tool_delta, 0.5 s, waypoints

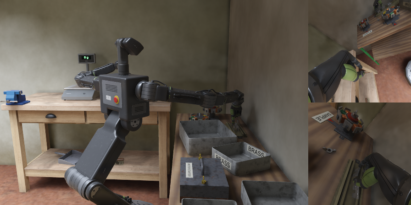R 526 521 1773, 0 100 0, 23 0 97, 25, tips 15 18 124, 15 75 126, 6 43 74, -10 40 66, -22 39 59. L -157 340 2031, 1 100 0, -98 1 -21, 0, tips 15 -36 124, 16 -58 125, 6 -43 75, -10 -40 66, -21 -39 59. Base. Camera 562, 0 21 98, 100 2 0

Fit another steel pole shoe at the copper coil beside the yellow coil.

R501500500500500500488t500508500i500490500m500500500r500500500l500500499 L500500500t500500500i500499501m499500500r500500501l500500500 B500500500
